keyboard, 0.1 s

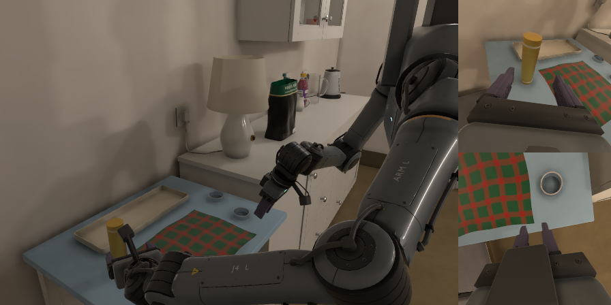R 107 511 824, -34 91 23, 56 0 83, 30. L -226 500 608, -44 34 83, 88 0 47, 80. Base. Camera 603, 0 37 93, 100 -1 0

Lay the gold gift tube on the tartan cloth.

L> a10 f4 w6 x10
